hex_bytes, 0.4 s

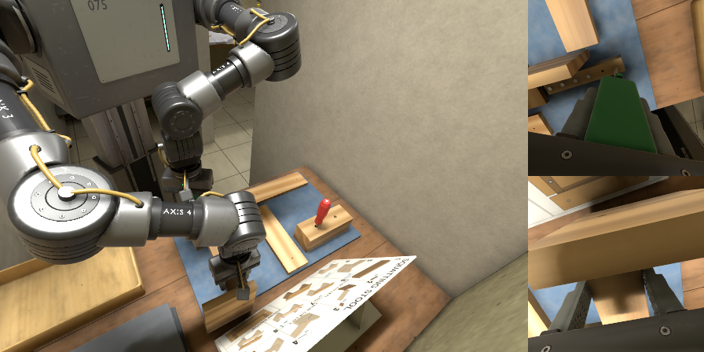R -21 630 282, -1 100 3, -88 0 -48, 55. L -144 518 423, 1 100 0, -100 1 1, 42. Base. Camera 723, 6 68 73, 100 -9 0

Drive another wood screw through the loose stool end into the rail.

800800800800800800979804807824800800800B52800800800
